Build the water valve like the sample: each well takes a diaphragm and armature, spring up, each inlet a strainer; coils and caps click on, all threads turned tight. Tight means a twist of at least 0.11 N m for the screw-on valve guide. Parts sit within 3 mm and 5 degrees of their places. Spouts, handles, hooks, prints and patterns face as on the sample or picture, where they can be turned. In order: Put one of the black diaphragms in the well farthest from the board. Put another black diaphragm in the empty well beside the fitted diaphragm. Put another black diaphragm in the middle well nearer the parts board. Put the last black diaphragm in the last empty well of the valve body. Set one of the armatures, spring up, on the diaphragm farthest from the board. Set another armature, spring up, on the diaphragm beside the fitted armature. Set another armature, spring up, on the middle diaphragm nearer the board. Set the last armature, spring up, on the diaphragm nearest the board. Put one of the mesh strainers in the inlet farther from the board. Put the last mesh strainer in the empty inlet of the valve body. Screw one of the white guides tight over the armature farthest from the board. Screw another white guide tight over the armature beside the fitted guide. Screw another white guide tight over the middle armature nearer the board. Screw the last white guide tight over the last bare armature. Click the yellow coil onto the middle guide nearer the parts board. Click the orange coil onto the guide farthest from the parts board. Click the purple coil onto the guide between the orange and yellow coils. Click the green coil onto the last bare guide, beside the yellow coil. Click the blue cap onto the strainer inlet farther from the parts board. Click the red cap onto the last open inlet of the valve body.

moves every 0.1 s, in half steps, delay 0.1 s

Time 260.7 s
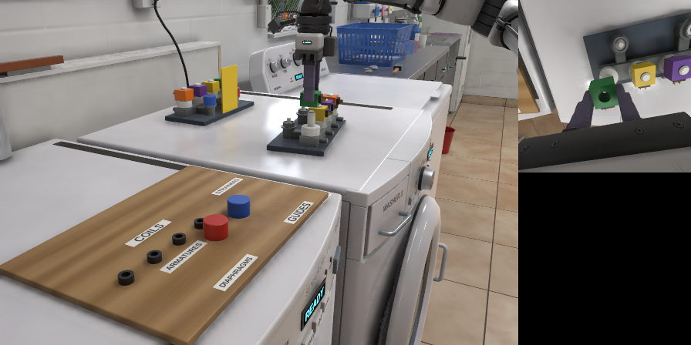C522 R528551486500600500530500595035e616509484

R501516501
hold
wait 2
R500500500
R503502500
R503506500
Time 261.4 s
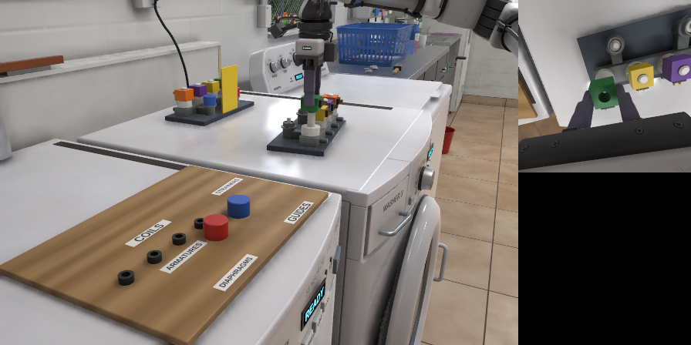C522 R528553487500600500533500594035e617510484

R501510501
R500512500
R500512500
R500512500
R500512500
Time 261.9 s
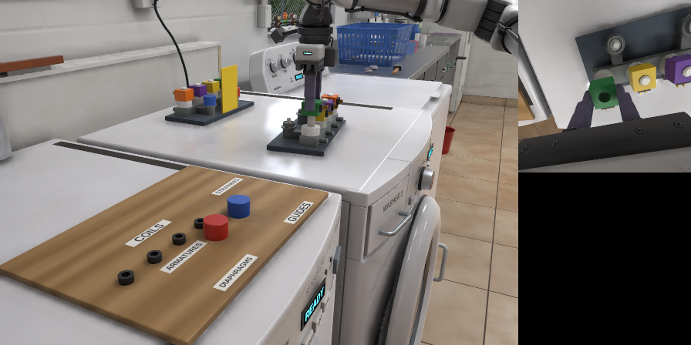C522 R528556487500600500533500594035e618512485

R500512500
R500512500
R500512500
R501510499
R501510499
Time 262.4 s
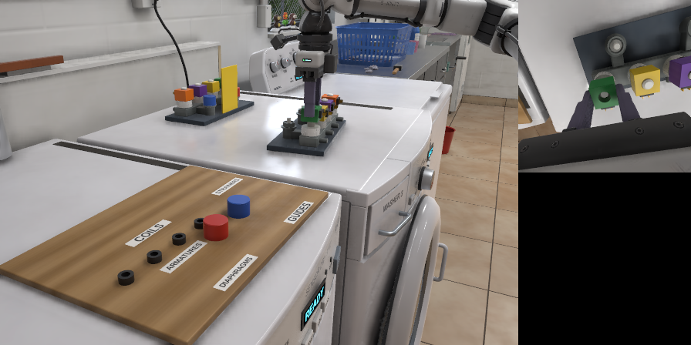C522 R528559487500600500533500594035e618513485

R500512500
R499512501
hold
R500502500
hold
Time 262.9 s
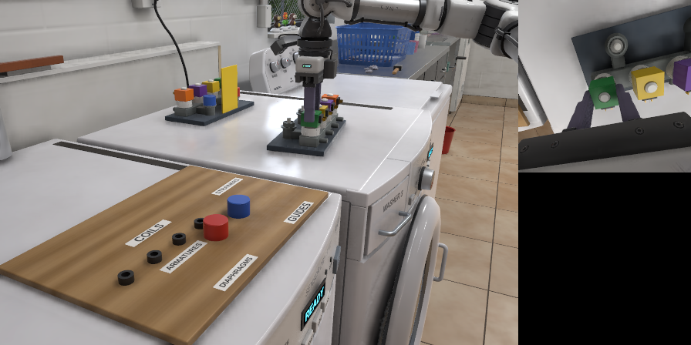C522 R528562487500600500533500594035e618514485

hold
R500502500
R500506500e500514503
R500510500e500514503
R500514500
R500518500
R500524500
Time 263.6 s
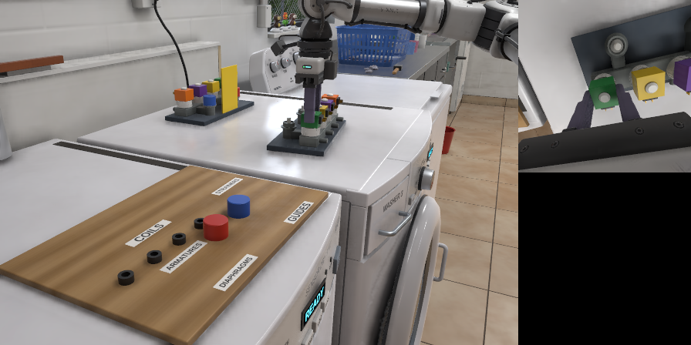C522 R528562487500600500533500594035e618516486

R500528500
R500532500
R500538500
R500540500
R499502501
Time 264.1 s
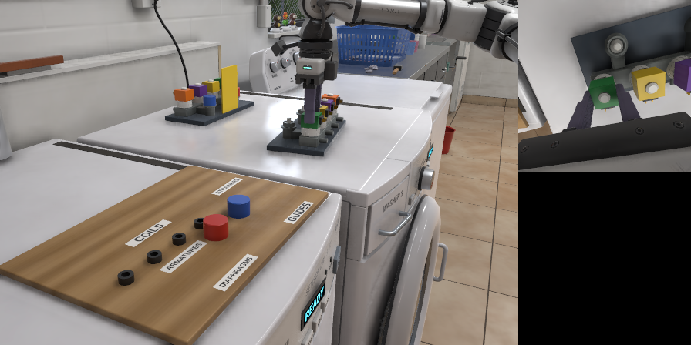C522 R529562487499600501533500594035e618516486

R499500501
hold
hold
hold
hold
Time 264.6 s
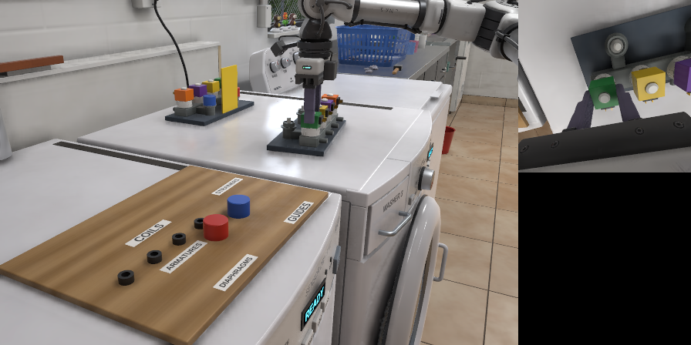C522 R528562487500600500533500594035e618516485

R499496499
hold
R499494499
hold
hold
R500500500
hold
hold
hold
R500500500500500500510
R500500500500500500509
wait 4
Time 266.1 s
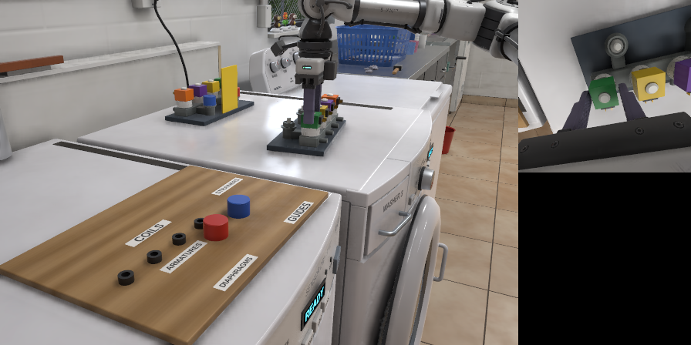C522 R528562487500600500533500594044e618516485

R500492500
R499478499
R497468494
R492468480
R484474460500498500505
R474480434
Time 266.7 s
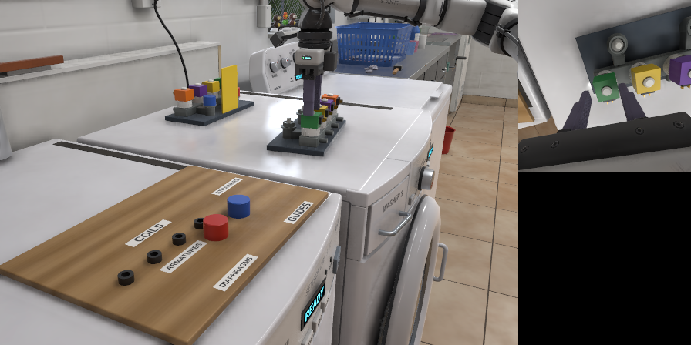C522 R528557486500600500533500594044e617513485

R464486415500500500500
R459492401
R458496397
R459498396
R459498396
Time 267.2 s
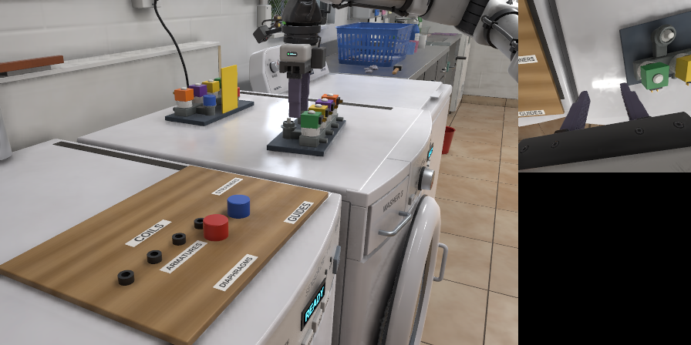C522 R519553464500600501532499595049e606508484

R458500397
R456500395
R456500395
R458500394
R459504396
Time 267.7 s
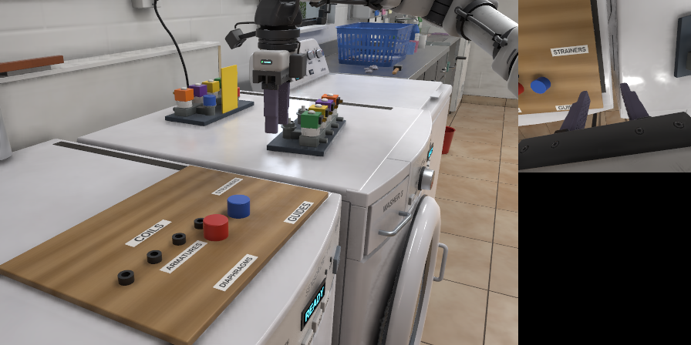C522 R508553437500600500532500595049e587503480

R458506397
R458512400e413498461
R462518407e419504461
R470528427
R480534453
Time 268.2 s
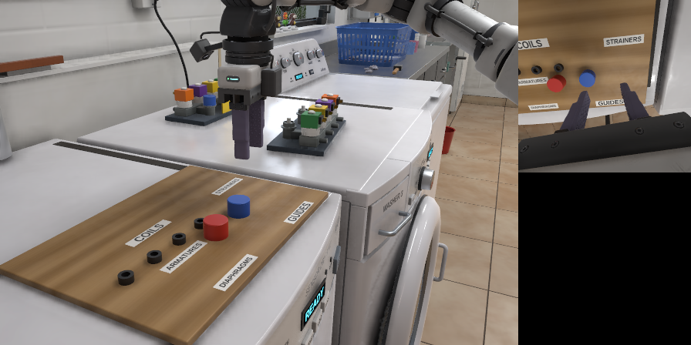C522 R498556410500600500532500595049e565501471

R491534476
R497528491
R500516500
R501504501500500500500
hold
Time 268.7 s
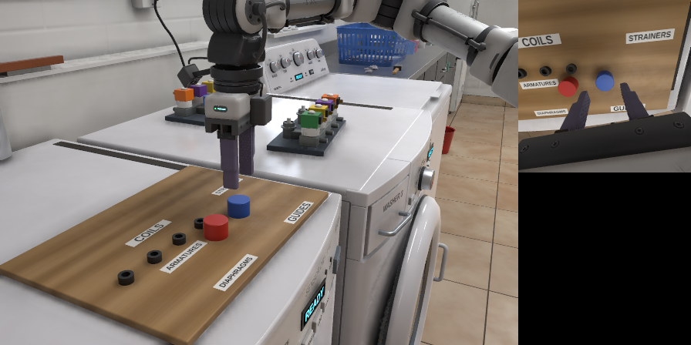C522 R495563404500600500532500595049e559503468

R500500500
R499506501
R499518501
R499530501
R500544500
R501548501
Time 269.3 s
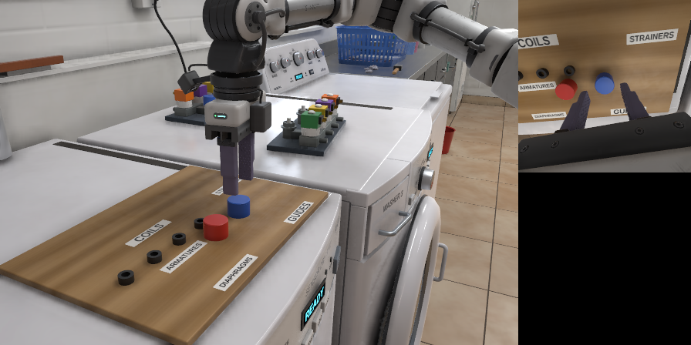C522 R495566404500600500532500595049e559505468

R500538500
R500522500500500500472
R500512500
R500506500
hold
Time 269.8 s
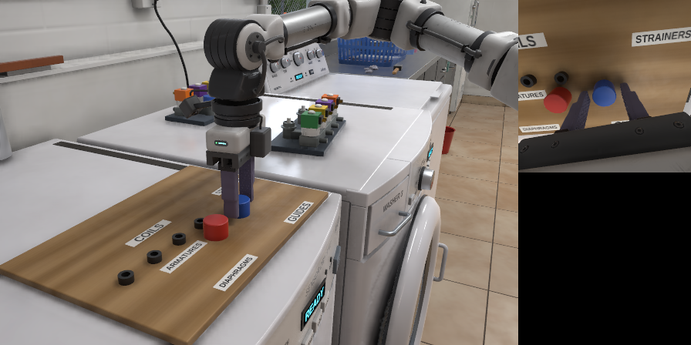C522 R495574404500600500532500595049e558508469

hold
hold
hold
hold
R500484500
R500468503
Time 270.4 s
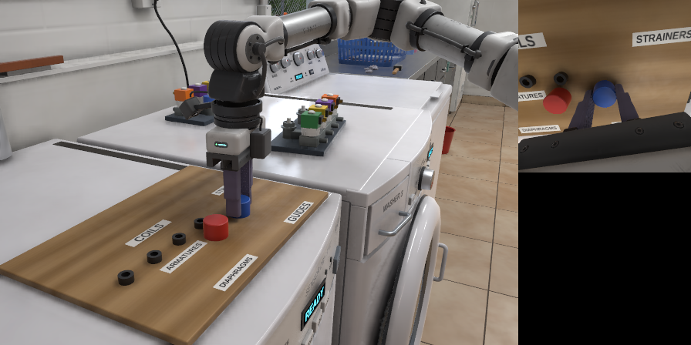C522 R495575404500600500532500595033e558508469

R504448513
R506438524
R511436544
R517446561
R522458581
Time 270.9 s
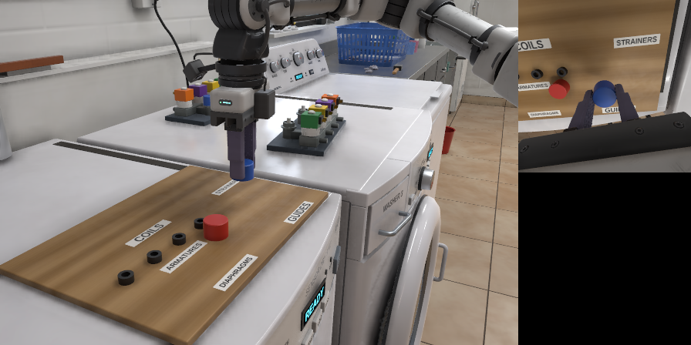C522 R496561411500600500532500595033e563503470

R524468596
R527480604e571512535
R528490606
R528498608
R528498608
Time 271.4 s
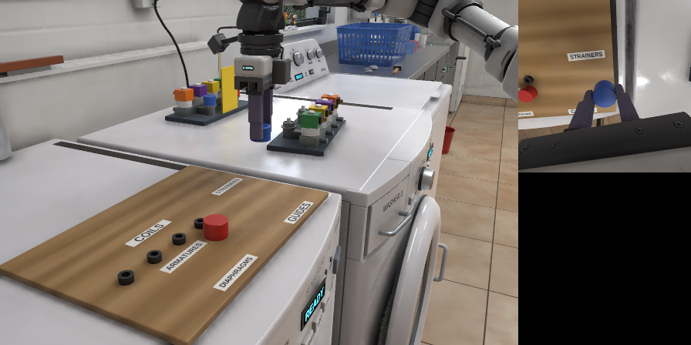C522 R503554436500600500532500595033e581503479

R529500607
R529500607
R528502608
R528502608
R528500608
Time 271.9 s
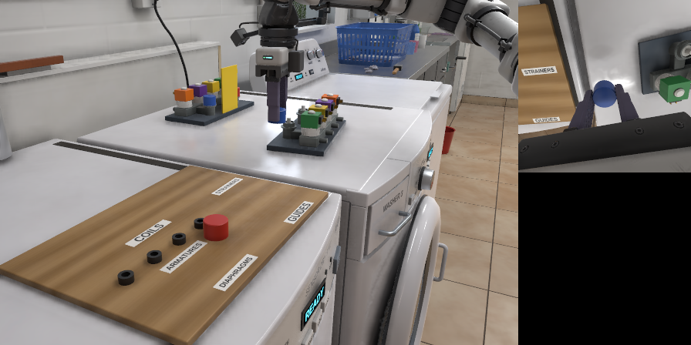C522 R510555464500600500532500595033e597507483

R529500607
R528500606
R528500608
R528500608
R528502608
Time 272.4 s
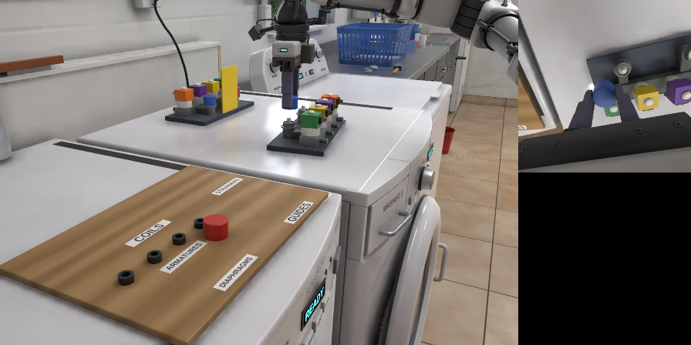C522 R518554492500600500532500595033e606510485

R528502608
R529502607
R528504603
R525506597
R520510580501498499500
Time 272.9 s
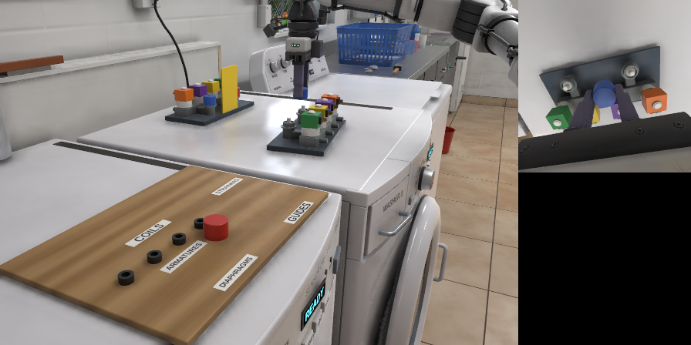C522 R525555519500600499532500595033e608512485

R515514557
R506520530
R501522510501500501500
R500516500
hold
